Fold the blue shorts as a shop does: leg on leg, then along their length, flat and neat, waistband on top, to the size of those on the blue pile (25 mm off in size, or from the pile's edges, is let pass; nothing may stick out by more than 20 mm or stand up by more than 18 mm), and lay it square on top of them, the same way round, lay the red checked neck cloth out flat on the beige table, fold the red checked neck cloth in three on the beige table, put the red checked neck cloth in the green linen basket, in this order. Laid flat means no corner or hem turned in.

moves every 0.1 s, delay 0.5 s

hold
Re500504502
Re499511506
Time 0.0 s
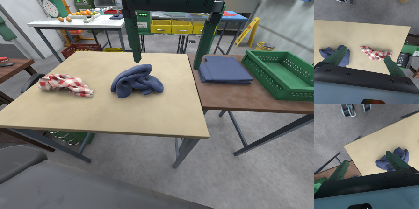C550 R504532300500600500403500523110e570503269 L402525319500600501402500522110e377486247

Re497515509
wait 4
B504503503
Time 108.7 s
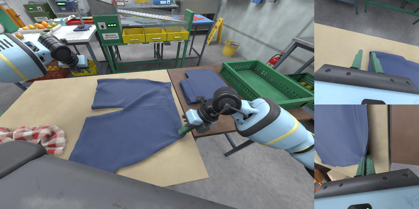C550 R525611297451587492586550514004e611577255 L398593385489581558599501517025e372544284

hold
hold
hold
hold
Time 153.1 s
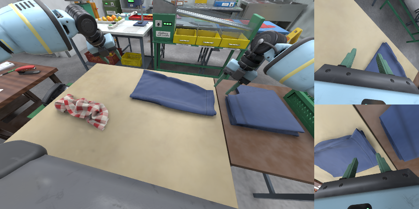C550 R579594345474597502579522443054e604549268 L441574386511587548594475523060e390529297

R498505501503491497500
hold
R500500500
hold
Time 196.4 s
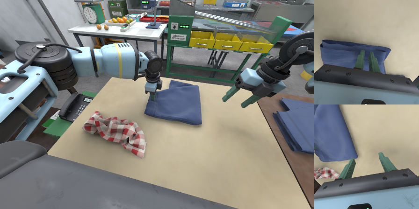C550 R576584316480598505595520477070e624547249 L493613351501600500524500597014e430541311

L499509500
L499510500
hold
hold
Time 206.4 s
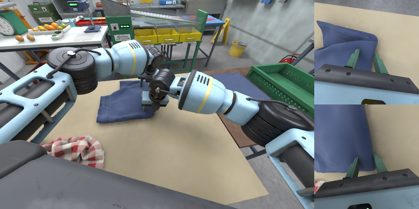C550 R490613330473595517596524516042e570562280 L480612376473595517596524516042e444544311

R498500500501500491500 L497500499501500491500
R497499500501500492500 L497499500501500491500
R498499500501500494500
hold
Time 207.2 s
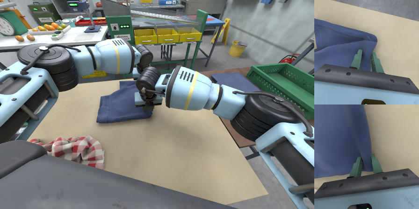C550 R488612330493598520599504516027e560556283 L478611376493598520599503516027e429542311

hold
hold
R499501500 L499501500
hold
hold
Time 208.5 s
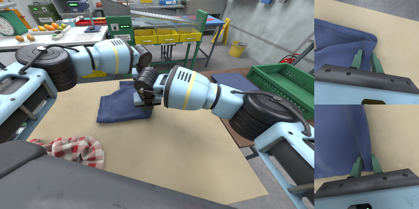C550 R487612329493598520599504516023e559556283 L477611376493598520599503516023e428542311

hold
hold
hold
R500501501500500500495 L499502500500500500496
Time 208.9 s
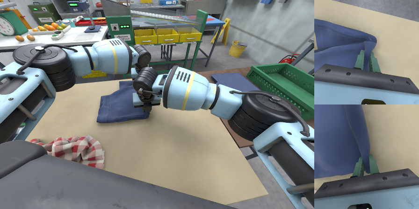C550 R487612329493598520599504516016e559556283 L477611376494598520599503516015e428542311

L499502500500500500504
R500501500
hold
hold
R500494500 L500494500499500501500
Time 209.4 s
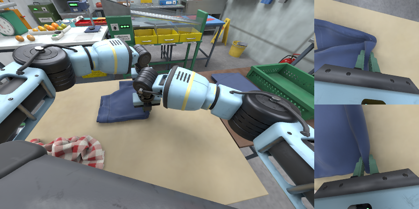C550 R487612329493598520599504516014e559556283 L477611376494598520599503516013e427542311

R499488500499500501500 L499487500
R499484500 L499483500500500501500
R499483500500500501504 L499483500500500501500
R499483500 L500483500500500501500
R499484500500499501500 L499484500499500501500
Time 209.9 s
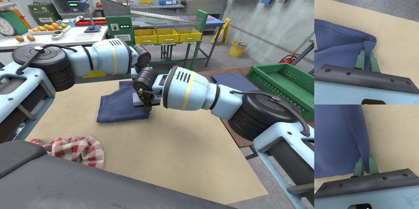C550 R487612329493598520599504516014e559556283 L477610376493598520599504516013e427542311

R499484499 L499483500499500502500
R499484499499500501500 L499485500
R499490500 L500491500
L500497500
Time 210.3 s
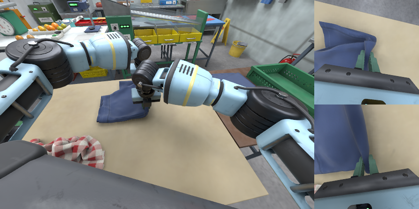C550 R486605329492598520599505516014e559552283 L476603376492598519599505516013e427538311

R500500500
hold
hold
hold
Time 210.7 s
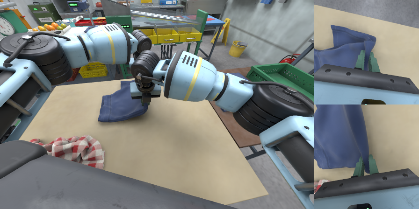C550 R486599329490598519598507516014e559550283 L476598376490598519598507516013e428536311

L500499500
L501499499
hold
L500500500
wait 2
R493490498500500505500 L493490498500500504500e500490499
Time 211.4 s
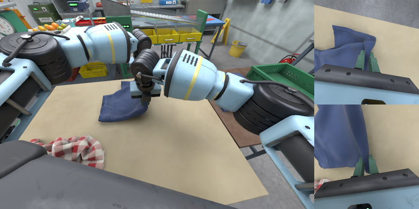C550 R486599329490598519598507516014e559550283 L476597376490598519598507516013e428536311

R486480496500500511500 L485480497500500509500e500484497
R482475494500500513500 L482474496500501511500e501481497
R482476494499501513500 L482476496500501511500
R482475495499501512500 L483476496500500511500
R483475496499500512500 L482475497500500511500
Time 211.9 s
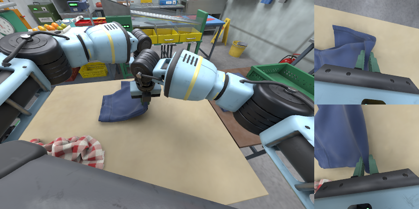C550 R485597329488597519598509516014e560550283 L475596375488598519598509516013e428534310

R483476496499500513500 L483476497499500511500
R483476497499500513500 L483476497499500511500
R483476497499500511500 L483476497500500509500
R483476497499500510500 L483476497500500507500
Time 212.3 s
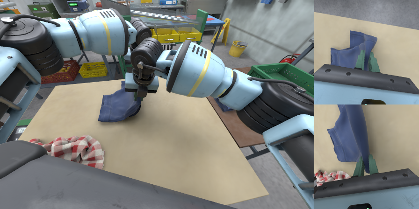C550 R477586327470594518595528515014e561549283 L467585373473594519596525515013e428527309

R483475496499500509504 L483475497499500507500
R484475496498500509500 L484475497499500507500
R484475497498500509500 L484475498499500507500e500486496
R484476497498500510500 L484476498499499507500e500487495
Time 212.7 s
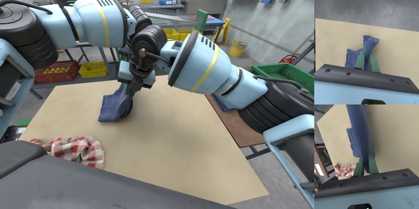C550 R470576326454587517588544515013e561549283 L460575372459589518591539515013e428522308

R484476496499500510500 L485476498499500506500e500488496
R484477496499500509500 L484476497499500506500
R484475497499500508500 L483475497499500506500
R484476497498500508500 L483476497499500506500
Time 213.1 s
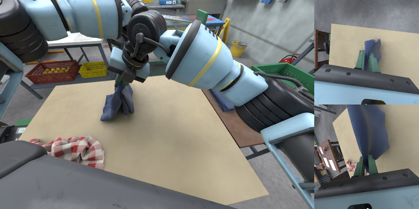C550 R463566324443580515582556513012e559548283 L453565371450585517587548514013e427517306

R483476496499500508500 L483476497499500506500
R483477496499500507500 L483476497499500506500
R483476496499500507500 L483476497499500505500
R484479497499499507500 L484479498500499505500
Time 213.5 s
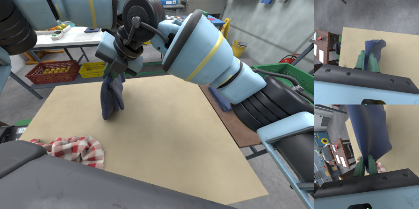C550 R456556323432572514574566512012e556546283 L446555370443581516582555513013e426512304

R490486498 L490487499
L497495500
L500499500
hold
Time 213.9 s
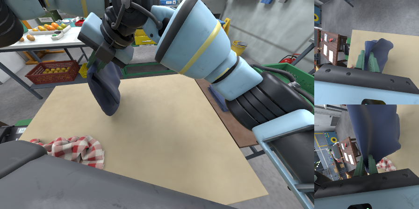C550 R449546322425565513566574511012e551544283 L439544368437576514578562512013e424508302

hold
hold
hold
hold
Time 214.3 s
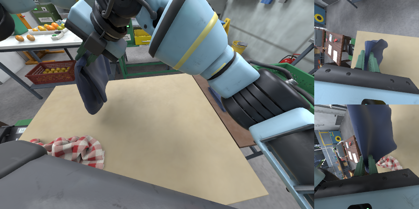C550 R446542321423562512563577511012e549543283 L436541368435574514576564513013e423507301

hold
hold
hold
hold
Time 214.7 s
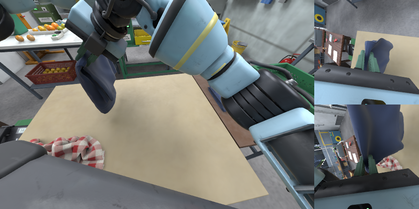C550 R446542321423562512563577511012e549543283 L436541368435574514576564513013e423507301

hold
hold
hold
hold
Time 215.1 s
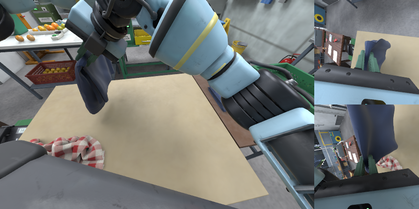C550 R446542321423562512563577511012e549543283 L436541368435574514576564513013e423507301

hold
hold
hold
hold
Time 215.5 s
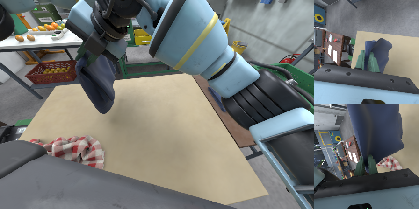C550 R446542322423562512563577511012e549543283 L436541368435574514576564513013e423507302

hold
hold
hold
hold
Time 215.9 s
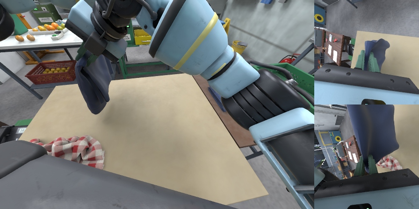C550 R446542322423562512563577511012e549543283 L436541368435574514576564513013e423507302

hold
hold
hold
hold
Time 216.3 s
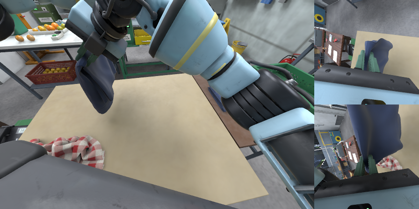C550 R446542322423562512563577511012e549543283 L436541368435574514576564513013e423507302

hold
hold
hold
hold
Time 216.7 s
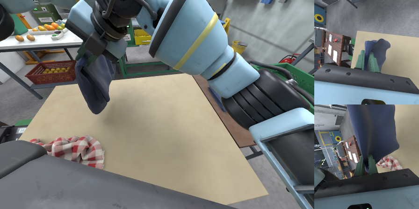C550 R446542321423562512563577511012e549543283 L436541368435574514576564513013e423507301

hold
hold
hold
hold
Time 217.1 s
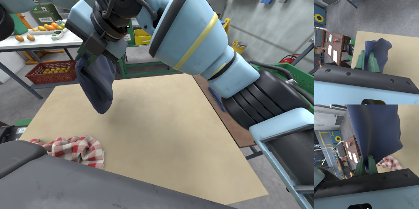C550 R446542321423562512563577511012e549543283 L436541368435574514576564513013e423507302

hold
hold
hold
hold
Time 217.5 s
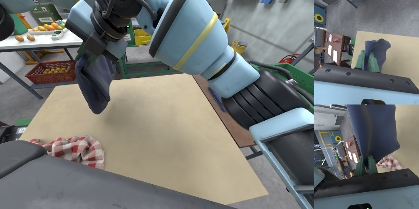C550 R446542321423562512563577511012e549543283 L436541368435574514576564513013e423507302

hold
hold
hold
hold
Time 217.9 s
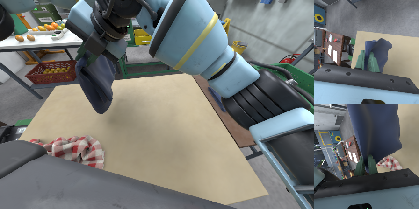C550 R446542321423562512563577511012e549543283 L436541368435574514576564513013e423507302

hold
hold
hold
hold
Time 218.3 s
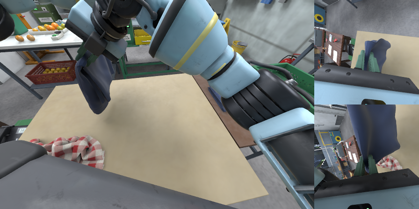C550 R446542321423562512563577511012e549543283 L436541368435574514576564513013e423507302

B499497501
B497492502
B494487502
B492482503
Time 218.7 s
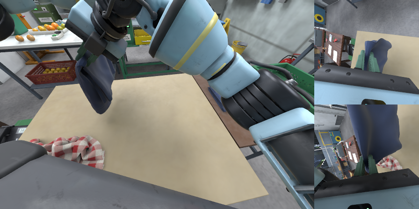C550 R446542321423562512563577511012e549543283 L436541368435574514576564513013e423507302

B491477504
B490473505
B488469506
B486466506
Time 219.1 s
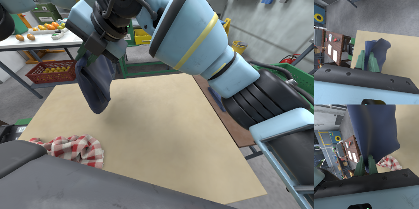C550 R446542321423562512564576511012e549543282 L436541368435575514576564513013e423507301

B486465506
B485464507
B485463507
B485463507
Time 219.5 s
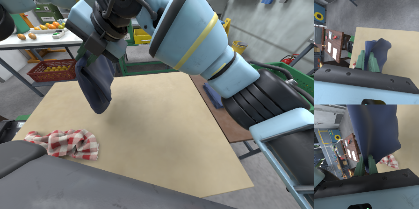C550 R446542321423562512563576511012e549543282 L436541368435575514576564513013e423507301

B486464506
B486465506
B487468506
B489472505
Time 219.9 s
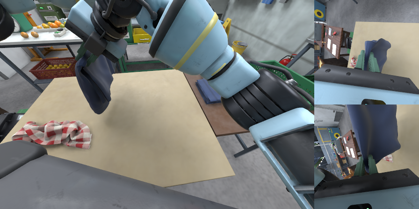C550 R446542322423562512563577511012e549543283 L436541368435574514576564513013e423507301

B491476505
B492480504
B493484503
B495489502
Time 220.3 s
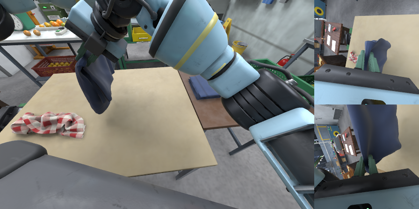C550 R446542322423562512563577511012e549543283 L436541368435574514576564513013e423507302

B498494501
hold
B501497500
B502493500
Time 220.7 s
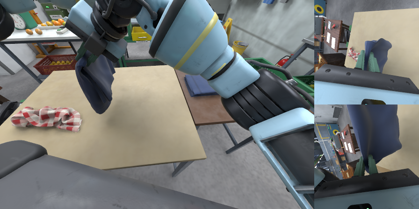C550 R446542322423562512563577511012e549543283 L436541368435574514576564513013e423507302

B504489500
B505485500
B506482500
B507479500
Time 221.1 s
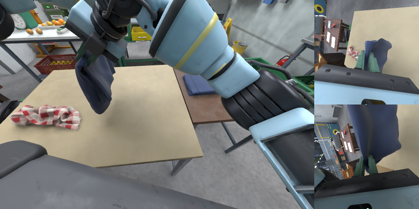C550 R446542321423562512564576511012e549543283 L436541368435575514576564513013e423507301

B507476500
B508474500
B509471499
B510469499
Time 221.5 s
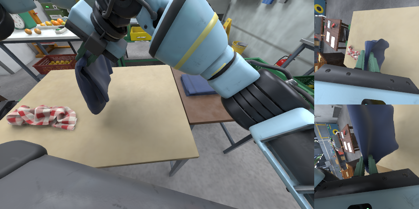C550 R446542321423562512563576511012e549543283 L436541368435574514576564513013e423507301

B511467500
B512465500
B512463500
B512462500
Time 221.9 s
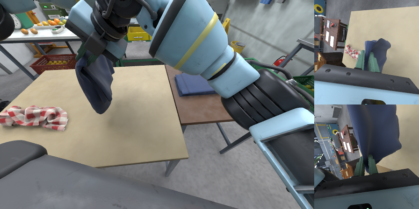C550 R446542322423562512563576511012e549543283 L436541368435574514576564513013e423507302

B513461500
B513460500
B513460500
B513460500
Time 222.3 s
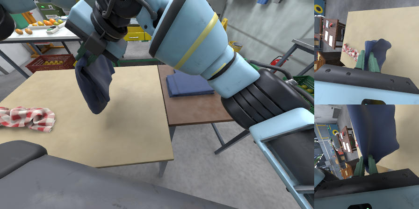C550 R446542321423562512563576511012e549543283 L436541368435574514576564513013e423507301

B513461500
B512462500
B512463500
B511464499
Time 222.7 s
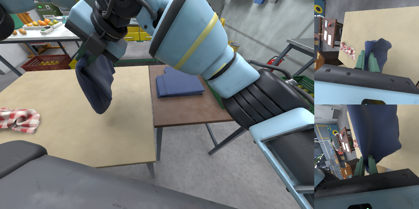C550 R446542321423562512563577511012e549543283 L436541368435574514576564513013e423507301

B511466499
B511468500
B510470500
B509472500
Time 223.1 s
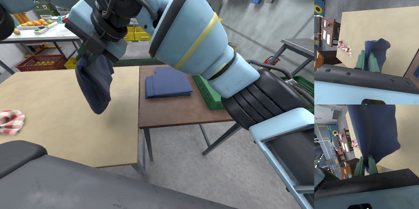C550 R446542321423562512563577511012e549543283 L436541368435574514576564513013e423507301

B508475500
B507478500
B506482500
B505485500
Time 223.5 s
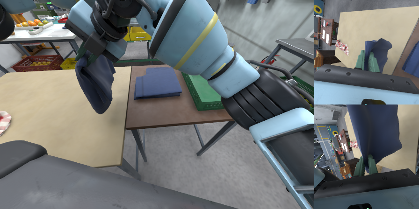C550 R446542321423562512563577511012e549543283 L436541368435574514576564513013e423507301

B504488500
B503491500
B502495500
B503498500
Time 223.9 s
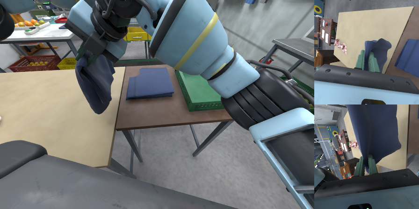C550 R446542321423562512563577511012e549543283 L436541368435574514576564513013e423507301

B512499500
B525498500
B533497500
B530497500
